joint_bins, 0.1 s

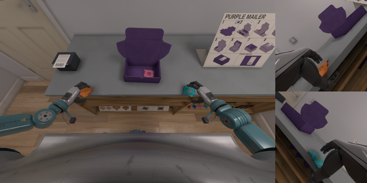R joints -32 44 10 125 32 -16 8, 400 -328 774, 45 12 -88, 85 23 47, 87, tips 15 -4 124, 21 98 125, 4 98 125. L joints 49 85 -99 125 -59 -41 126, 401 318 771, 46 -12 -88, -85 23 -47, 73, tips 15 -3 124, 21 -91 125, 4 -91 126. Torso joints 245. Base. Head 0 63. Camera 157 0 1278, 45 0 -89, 0 -100 0

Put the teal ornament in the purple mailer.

127 126 126 124 127 139 126 202 128 131 128 128 126 128 128 126 128 124 126 127 124 114 120 138 169 128 126 128 128 130 128 128 130 128 128 128 128 128 128 128
